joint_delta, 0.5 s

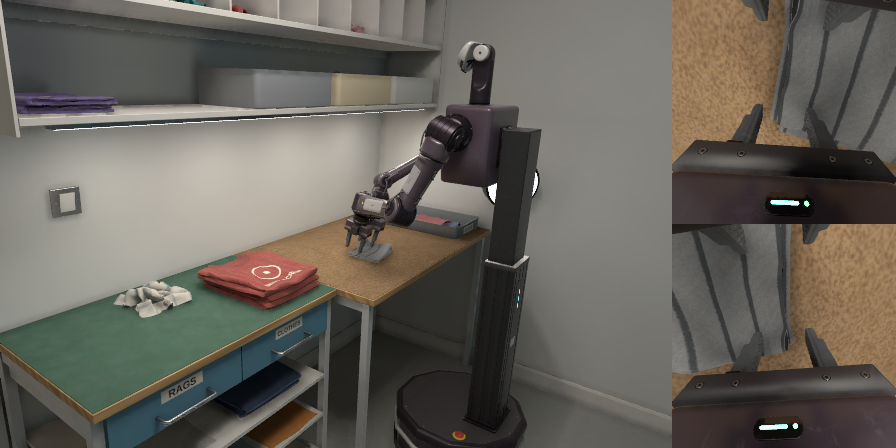R joints 65 19 -103 70 -49 -21 41, 533 -59 831, 23 9 -97, 97 7 23, 54. L joints 21 9 -35 73 -38 -68 -14, 525 48 832, 24 -5 -97, -97 -10 -24, 54. Torso joints 863. Base. Camera -608 1735 1517, 57 -78 -28, -80 -60 3

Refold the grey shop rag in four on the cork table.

R518519515536470495516500 L488492538537461462508500 B500500500
